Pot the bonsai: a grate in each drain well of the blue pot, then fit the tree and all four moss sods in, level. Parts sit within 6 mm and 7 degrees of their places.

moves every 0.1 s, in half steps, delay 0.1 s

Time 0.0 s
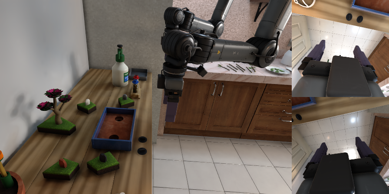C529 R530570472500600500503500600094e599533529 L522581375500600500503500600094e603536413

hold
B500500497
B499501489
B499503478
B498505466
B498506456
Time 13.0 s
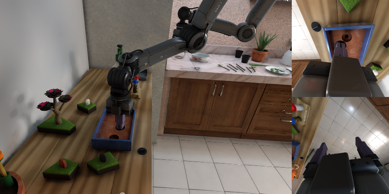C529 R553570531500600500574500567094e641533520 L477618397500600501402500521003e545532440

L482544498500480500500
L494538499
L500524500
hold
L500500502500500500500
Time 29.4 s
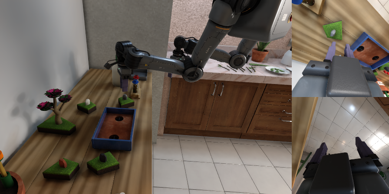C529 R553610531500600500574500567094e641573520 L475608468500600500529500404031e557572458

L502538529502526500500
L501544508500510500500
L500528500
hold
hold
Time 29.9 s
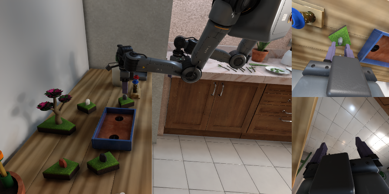C529 R553610531500600500574500567094e641573520 L475617475500600500506500400031e556572455

hold
L498516500500506500500
L498532500500510500500
L498540498500508500500
L500540500500506500496
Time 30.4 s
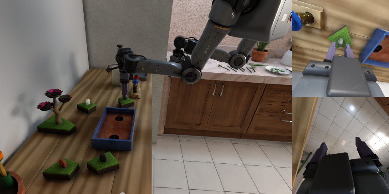C529 R553610531500600500574500567094e641573520 L475620476500600500502500400031e556573453

L500534500
L500522500
L500512500
L500504500500500500496
hold
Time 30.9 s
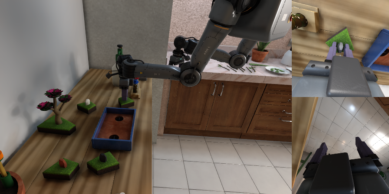C529 R553610531500600500574500567094e641573520 L475628476500600500499500400027e554574447

L500500500500500500496
hold
L500500500500500500496
hold
L500500500500500500496
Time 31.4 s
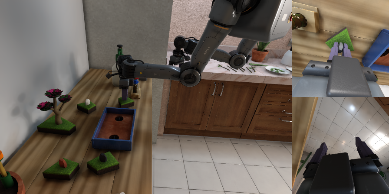C529 R553610531500600500574500567094e641573520 L475628476500600500499500400018e554574447

hold
L500500500500500500496
hold
L500496500500500500505
L500480500500498500500
L497458496500494500500
L494442483500480500500
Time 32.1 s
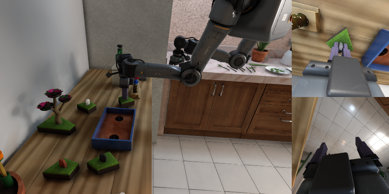C529 R553610531500600500574500567094e641573520 L475625475500600501500501400017e554574448

L492436467498466500500
L490444450498452500500
L489454442500444500500
L488464436500442500500
L488472436500442500500
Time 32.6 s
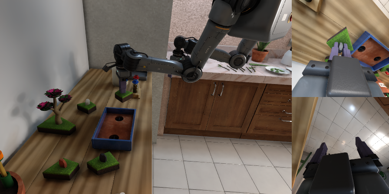C529 R553610531500600500574500567094e641573520 L473610464500600501540501408017e556572456

L488476434500442502500
L488480432498442502500
L489486430498442500500
L487488430500442500500
L487488430500442500500
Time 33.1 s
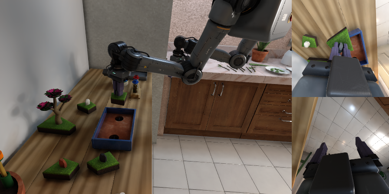C529 R553610531500600500574500567094e641573520 L470605445499600500583501444017e555573451

L489490430500442500500
L489494428500442502500
L489494428500442502500
L489494428500442500500
L489496428500442500500
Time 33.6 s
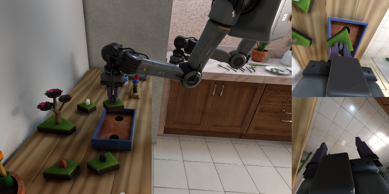C529 R553610531500600500574500567094e641573520 L467603425499600500600501497017e551573443

L489496428500444500500
L491496428500442500500
L489496430500442500500
L491500430500444500500
L494512439500452498500
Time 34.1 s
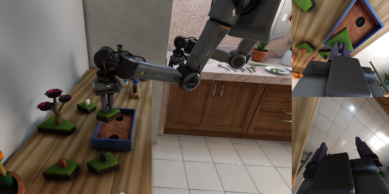C529 R553610531500600500574500567094e641573520 L464603405499600500586501551017e547573433

L496526453500462498500
L495536475500478500500
L499538490
L500524498
L500506500500500500500
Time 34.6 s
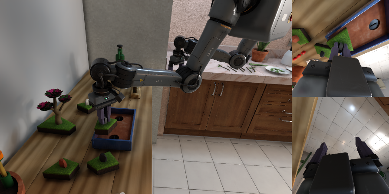C529 R553610531500600500574500567094e641573520 L463611396500600500572500570017e546572427

hold
hold
L500500502
L498504502498500502500
L498508502
L498508500
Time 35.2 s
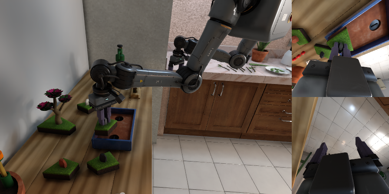C529 R553610531500600500574500567094e641573520 L463612397499600499571501570017e547572427

L500508500
L500510500
L500512500
L500510500
L498508500
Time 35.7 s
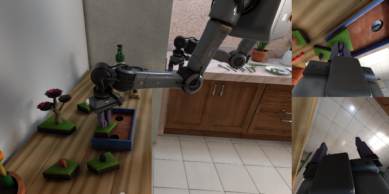C529 R553610531500600500574500567094e641573520 L463615397499600499571501570017e548572426

L500508500
L500510500
L500510500
L498510500
L498508500
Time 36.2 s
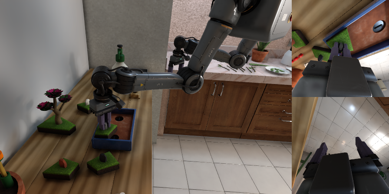C529 R553610531500600500574500567094e641573520 L463618397499600499571501570017e548573426

L500508500
L500510500
L500510500
L500506500
hold
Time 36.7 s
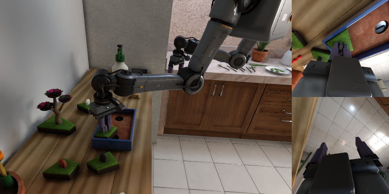C529 R553610531500600500574500567094e641573520 L463621397499600499571501570017e549573426

hold
L498498500498500500514
L498500498
L500500498
hold
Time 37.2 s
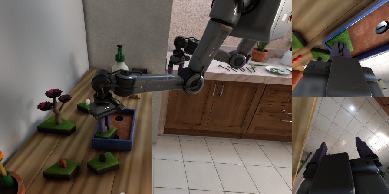C529 R553610531500600500574500567094e641573520 L463621397499600498572502570017e549573425

hold
hold
hold
hold
L500478500
L498454498
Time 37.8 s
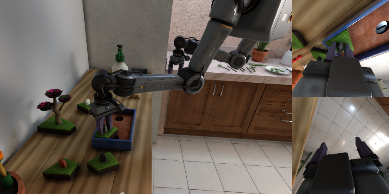C529 R553610531500600500574500567094e641573520 L463621397500600498571502570031e549573425

L490442485502496502500
L480444469505488505500
L467458443507478507500
L456474420509470507500
L449486407509466509500
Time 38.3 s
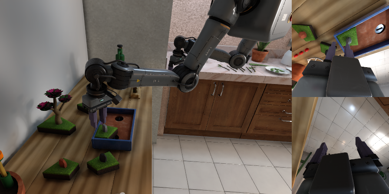C529 R553610531500600500574500567094e641573520 L457608387495600502562501578031e542570424

L445492404509466511500
L445498406506466513500
L445504408504466513500
L451518421505470511500
L461528441503478508500
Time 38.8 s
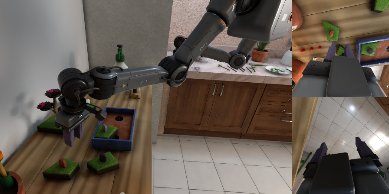C529 R553610531500600500574500567094e641573520 L443607362484598507534499594031e527559412

L474538468499488506500
L485542490
L496530501
hold
L500500500500498500500
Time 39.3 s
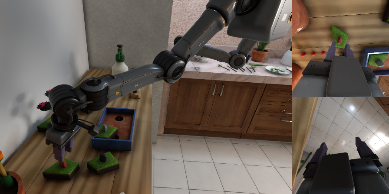C529 R553610531500600500574500567094e641573520 L438615356480598506527500596031e522552405

hold
L500504500
L496518500500496500500
L492534499498492500500
L490542501498492500500
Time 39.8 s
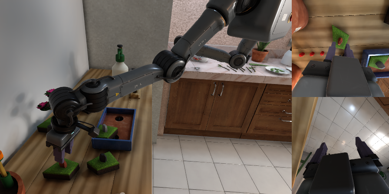C529 R553610531500600500574500567094e641573520 L437618356480598505524500597031e522552405

L492542503500494500496
L494532501
L494520499
L496512501
hold
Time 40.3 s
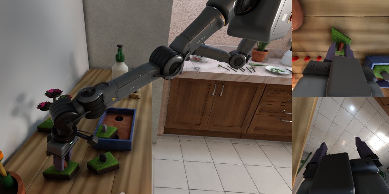C529 R553610531500600500574500567094e641573520 L435627356480598504521500598030e519547402

L500502500500500500496
hold
L500500500500500500496
hold
L500500500500500500496
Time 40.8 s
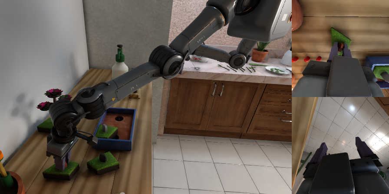C529 R553610531500600500574500567094e641573520 L435627356480598504521500598019e518547402

hold
hold
L500480502500500500496
L501458506
L503438523498496502505
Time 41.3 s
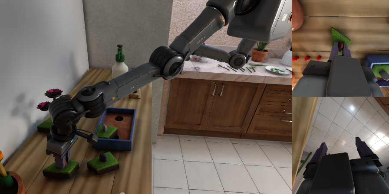C529 R553610531500600500574500567094e641573520 L435624356480598504521500598017e519548402

L507428543498492502500
L516430565500488504500
L523436577500486504500
L532444583500488502500
L540448584502490502500
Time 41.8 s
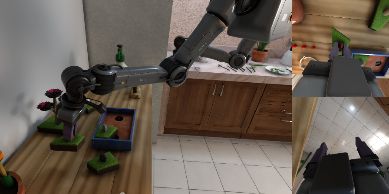C529 R553610531500600500574500567094e641573520 L439606372477597500511502599016e528561416

L548458585501490504500
L552468585500488504500
L556482588500490504500
L558492586499492506500
L560502588501492508500
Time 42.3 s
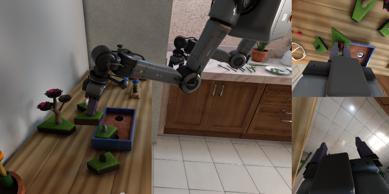C529 R553610531500600500574500567094e641573520 L453597395473596498502503600016e546572427

L560510588501492506500
L560514586501492504500
L560514584504492500500
L562514584505492495500
L560516582503494488500
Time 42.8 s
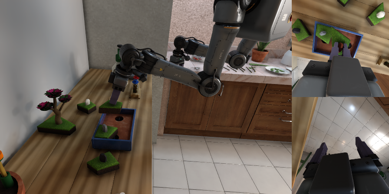C529 R553610531500600500574500567094e641573520 L470600420469595497494501600016e570577430

L552526567502496486500
L538536549502496486500
L521540527
L507538509500500496500
L502524500500500498500
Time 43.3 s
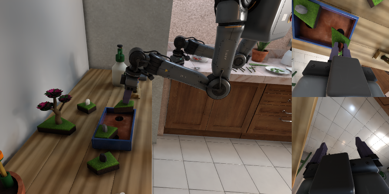C529 R553610531500600500574500567094e641573520 L481609434479598498490500600016e579577425

hold
hold
hold
L500502502
L498506502502498500500
L500510502504498500500
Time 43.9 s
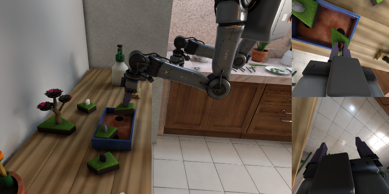C529 R553610531500600500574500567094e641573520 L481611434479598498490500599016e579577426

L500510502502500500500
L500510500
L498508498
L500510498
L500510500
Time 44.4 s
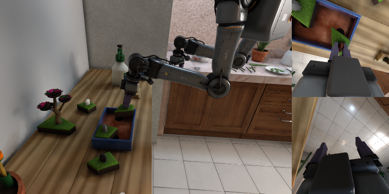C529 R553610531500600500574500567094e641573520 L480614434479598499489499599016e580577428

L500510500
L500510500
L500510500
L500510500
L500510500
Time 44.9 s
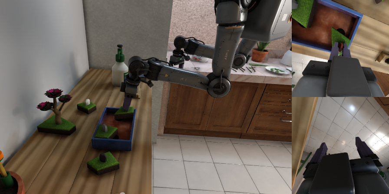C529 R553610531500600500574500567094e641573520 L481617434479598499489499599016e581577429

L500508500
L500508500
L498510500
L500510500
L500506500
